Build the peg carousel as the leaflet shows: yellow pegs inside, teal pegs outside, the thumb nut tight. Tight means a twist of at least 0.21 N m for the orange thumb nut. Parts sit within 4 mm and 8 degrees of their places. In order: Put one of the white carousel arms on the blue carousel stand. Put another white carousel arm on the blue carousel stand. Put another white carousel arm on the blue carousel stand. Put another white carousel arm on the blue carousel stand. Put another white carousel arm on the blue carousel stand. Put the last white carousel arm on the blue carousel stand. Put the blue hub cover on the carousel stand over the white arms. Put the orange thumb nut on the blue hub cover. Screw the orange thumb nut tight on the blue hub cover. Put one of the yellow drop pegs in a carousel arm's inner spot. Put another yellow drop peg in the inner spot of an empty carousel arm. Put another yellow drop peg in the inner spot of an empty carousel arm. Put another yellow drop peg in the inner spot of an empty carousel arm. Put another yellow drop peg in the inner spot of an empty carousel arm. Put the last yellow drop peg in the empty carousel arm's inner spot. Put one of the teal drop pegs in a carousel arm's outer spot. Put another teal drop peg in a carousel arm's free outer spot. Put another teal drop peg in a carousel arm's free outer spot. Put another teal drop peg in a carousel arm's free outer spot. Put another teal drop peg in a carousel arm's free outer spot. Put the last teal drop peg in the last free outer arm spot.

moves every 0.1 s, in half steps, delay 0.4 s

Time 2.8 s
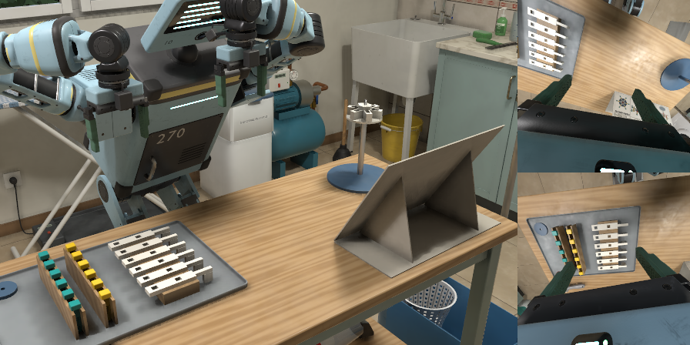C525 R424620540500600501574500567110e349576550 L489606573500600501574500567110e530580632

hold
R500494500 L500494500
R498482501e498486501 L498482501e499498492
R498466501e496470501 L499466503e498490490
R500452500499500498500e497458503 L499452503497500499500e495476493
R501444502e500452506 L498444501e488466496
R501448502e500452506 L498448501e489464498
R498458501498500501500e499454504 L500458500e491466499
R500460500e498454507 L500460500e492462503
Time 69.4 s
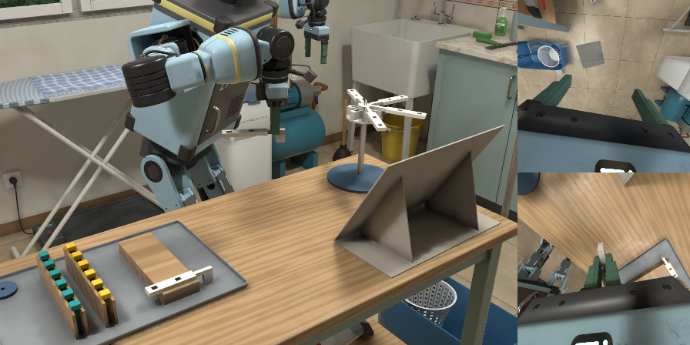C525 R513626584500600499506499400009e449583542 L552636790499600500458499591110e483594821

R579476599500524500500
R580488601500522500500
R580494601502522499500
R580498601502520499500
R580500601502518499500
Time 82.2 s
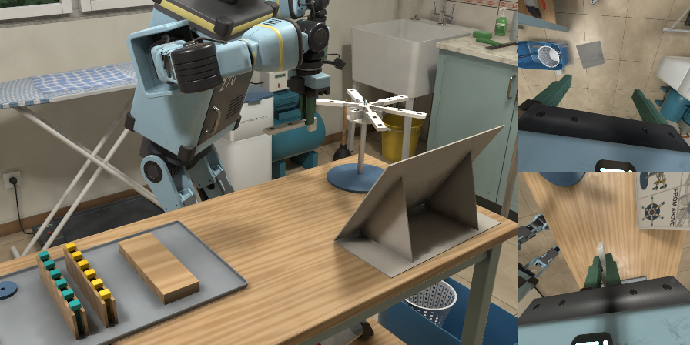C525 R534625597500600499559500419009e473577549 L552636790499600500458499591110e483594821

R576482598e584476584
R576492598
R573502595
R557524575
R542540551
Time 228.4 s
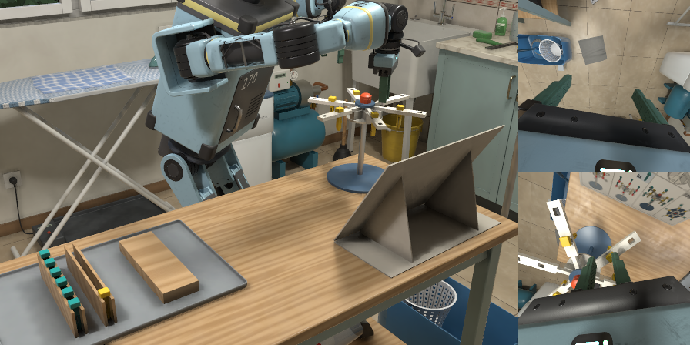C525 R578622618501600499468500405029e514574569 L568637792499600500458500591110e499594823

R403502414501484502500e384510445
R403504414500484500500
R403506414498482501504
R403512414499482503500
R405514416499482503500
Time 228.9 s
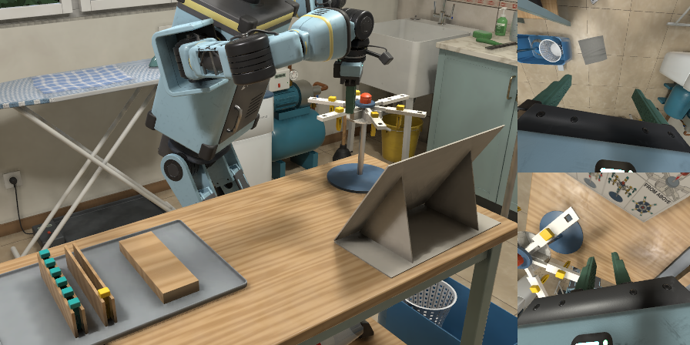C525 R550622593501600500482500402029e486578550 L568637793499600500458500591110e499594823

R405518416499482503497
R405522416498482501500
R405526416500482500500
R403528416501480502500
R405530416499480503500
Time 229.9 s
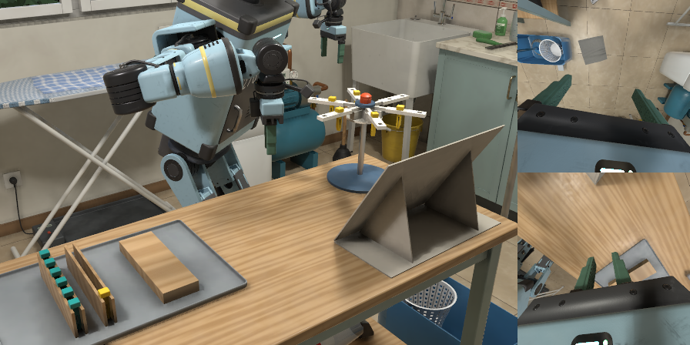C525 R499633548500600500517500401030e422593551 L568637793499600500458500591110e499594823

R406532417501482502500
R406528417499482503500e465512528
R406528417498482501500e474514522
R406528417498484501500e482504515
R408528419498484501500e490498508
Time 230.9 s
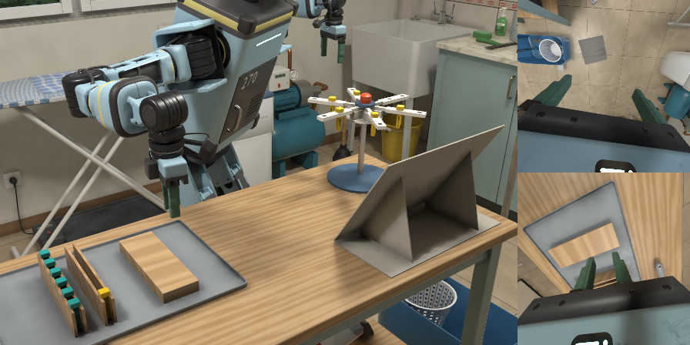C525 R448648503501600501547500412031e401598565 L568637793499600500458500591110e499594823

R443568444499490503500
R467568463498494501497
R485558482498496501500
R497540492
R501522497
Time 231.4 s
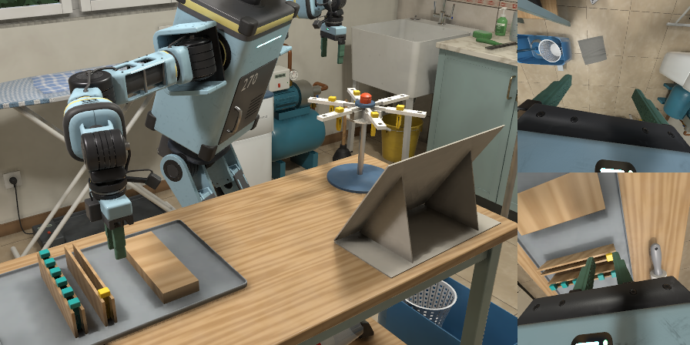C525 R426662484500600501556501417035e409598559 L568636793500600500458500591110e499595823

hold
R502502499
hold
hold
hold
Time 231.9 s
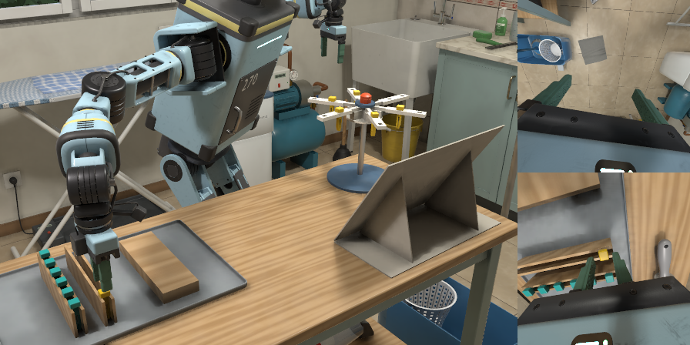C525 R424671481500600500557500418032e413599556 L568636793499600500458500591110e499595823

hold
R498508501
R498516501
R498518501
R500516500
R500514500
R500514500500500500477
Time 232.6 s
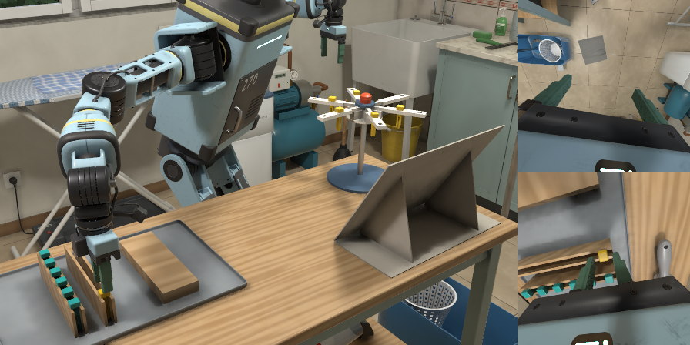C525 R424673482500600500557500418032e413599556 L568637793499600500458499591110e499595823

R500510500
hold
hold
hold
hold
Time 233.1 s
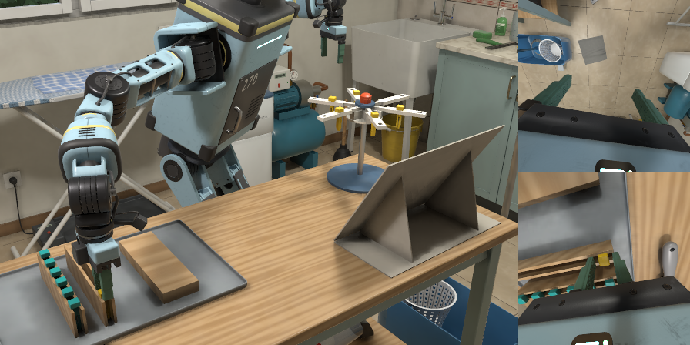C525 R424677482500600500557500418018e415599555 L568636793499600500458499591110e499595823

R500474500
R500444500
R501414504e473496514
R510398511e473500519
R533398533
R555412557
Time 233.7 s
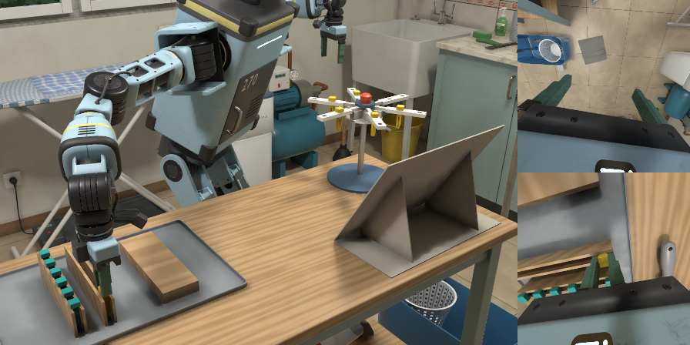C525 R424669482500600500557500418017e413598556 L568636793499600500458499591110e499595823

R572430576
R585446586e471506526
R591460590e481508518
R591468592e489506510
R592468594e495492504
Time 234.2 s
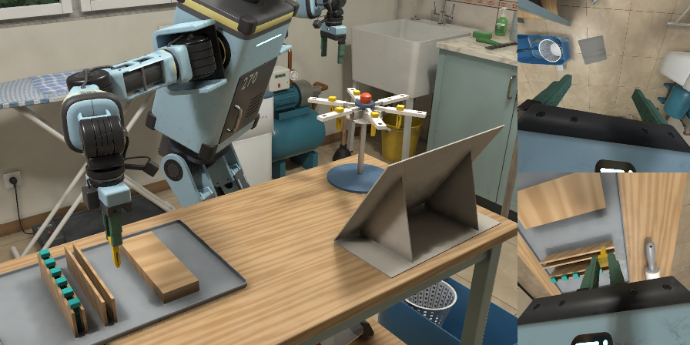C525 R437645495499600499557499418017e403598563 L568637793499600500458499591110e499594823

R592468594e501482497
R593470596e509486490
R595470595e522492479
R592470594e534496471
R592468594
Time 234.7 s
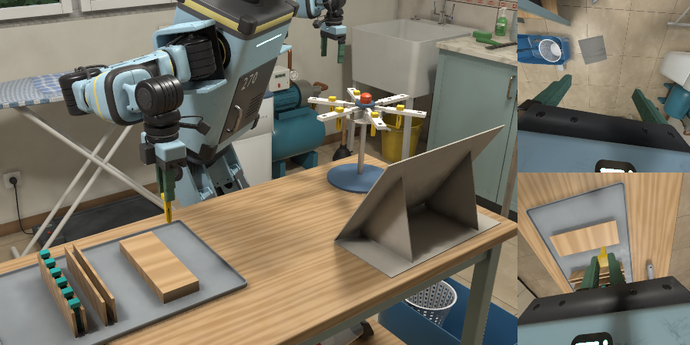C525 R458637517499600499557500418017e400597566 L568636793499600500458499591110e499594823

R593470596504498499500
R593470596
R593470596
R592470594
R592470594
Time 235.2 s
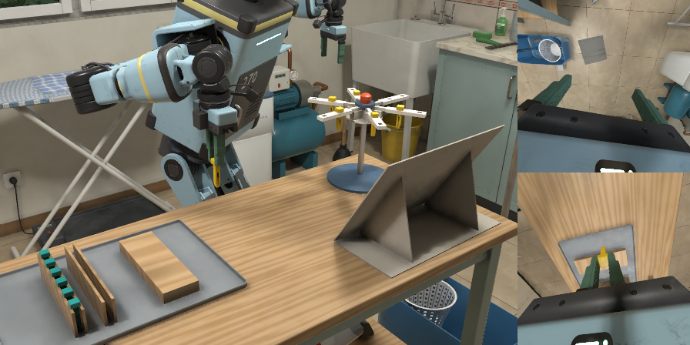C525 R482628542500600499557499418017e409595559 L568637793499600500458499591110e499594823

R590468595
R591468597502498499500e624468467
R590468595e629462480
R589468593e631460492
R589468591e634462506
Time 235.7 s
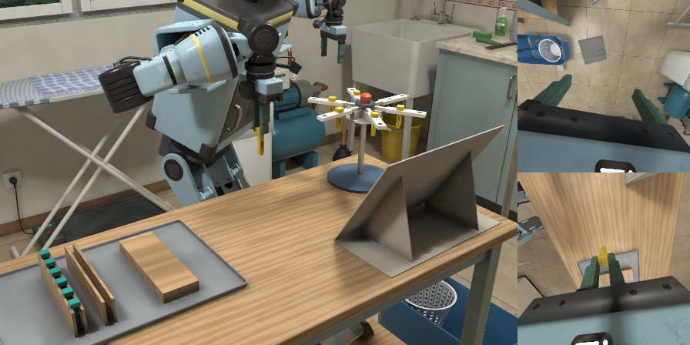C525 R508619569500600499558500418017e435589546 L568636793499600500458499591110e499594823

R589468591502498499500e630460518
R589468593e626458530
R588468594e623456544
R587468592
R589470591
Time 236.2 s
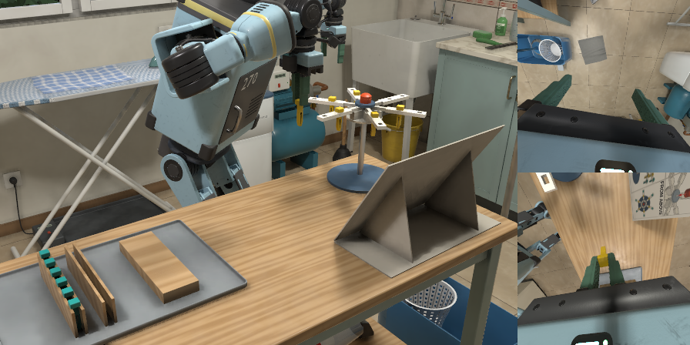C525 R529611591499600499558500419017e471578546 L568636793499600500458499591110e499594823

R589474591
R589476593
R589480593e587472587
R590486595502498499500e579474594
R591492592e576484602
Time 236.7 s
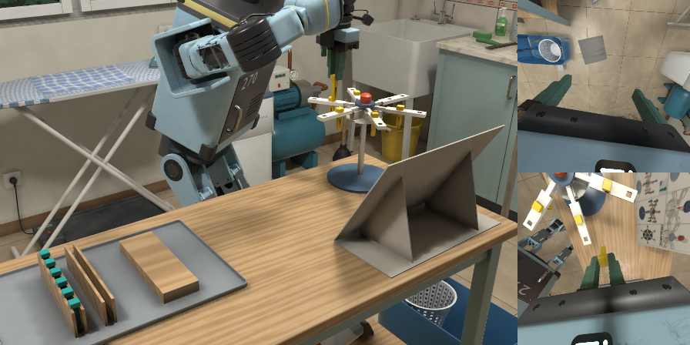C525 R555602619499600499558500419017e503568562 L568636793499600500458499591110e499594823

R591496592
R591504590
R590520588
R583538582
R560560559
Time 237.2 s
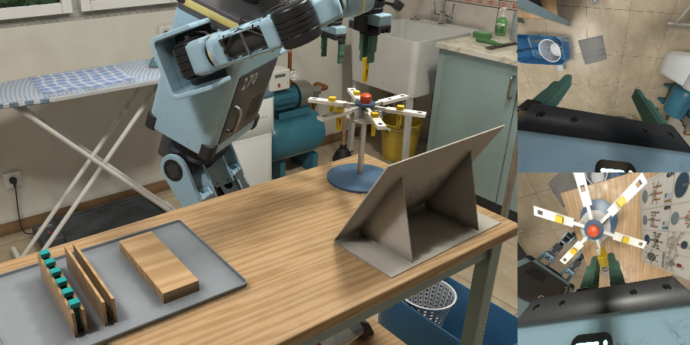C525 R580599645499600500559501419017e525563589 L568636793499600500458499591110e499594823

R535572532
R516564509
R506546498
R501524497
R500510500
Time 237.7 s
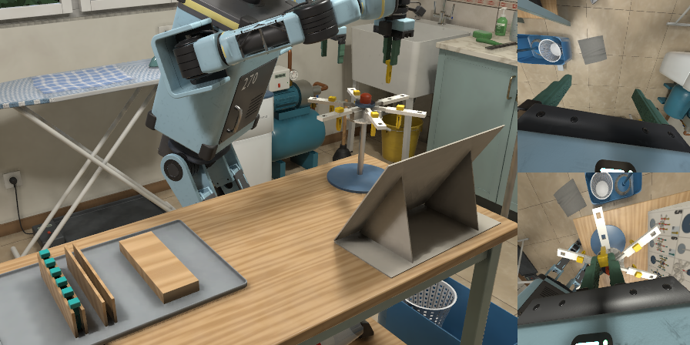C525 R595611661499600500559500419017e536569613 L568637793499600500458499591110e499594823

R500502500
hold
hold
hold
hold
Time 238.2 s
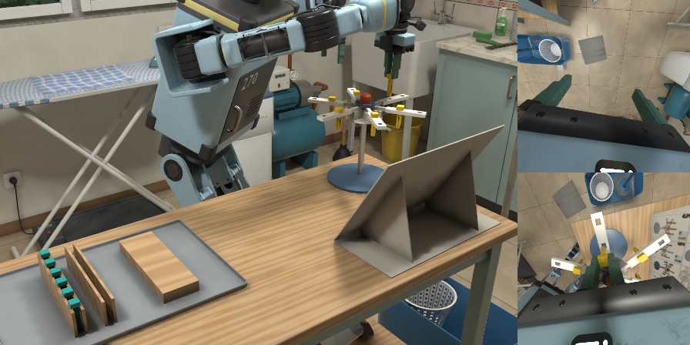C525 R596617661500600500559500419017e537573612 L568636793499600500458500591110e499594823

R502502499
R504506499
R502508499
R500508500
R500510500
R500512500
R500508500
hold
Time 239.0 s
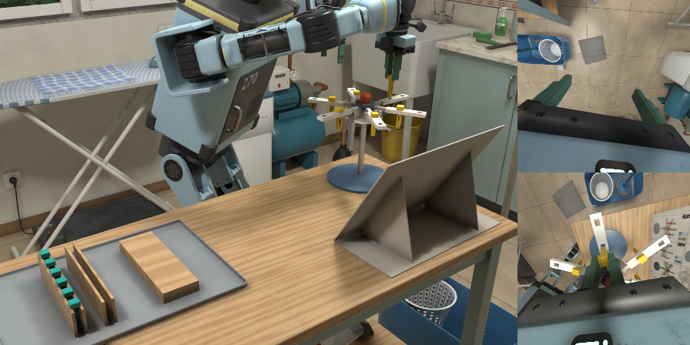C525 R596619661500600500559500419017e537574612 L568637793499600500458499591110e499594823

R500500500
hold
R500502500
R500514500
R500528500
R500538500
R500542500
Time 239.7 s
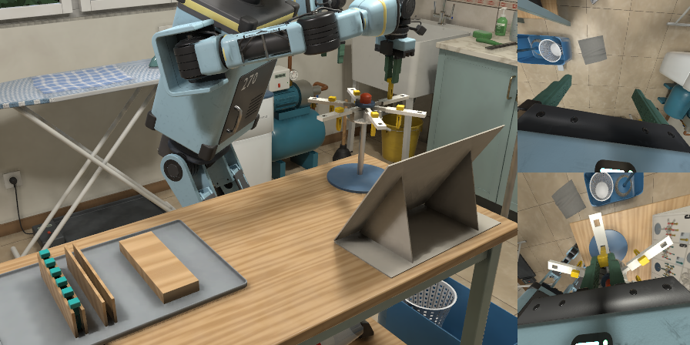C525 R596621661500600500559500419017e537574611 L568636793499600500458500591110e499594823

R500538500
R500530500
R500520500
R500512500500500500514
R500506500500500500512
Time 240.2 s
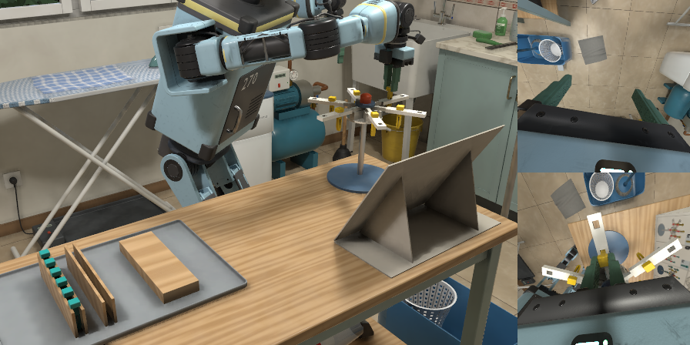C525 R596629661500600500559500419017e538579610 L568637793499600500458499591110e499594823

hold
hold
hold
hold
R497474499
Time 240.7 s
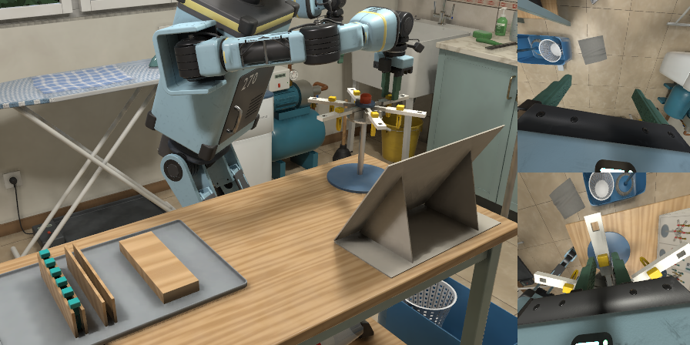C525 R596633661500600500559500419029e538581610 L568636793499600500458500591110e499594823

R493446494
R471430474
R444434452
R423452430
R408474417
R401490411
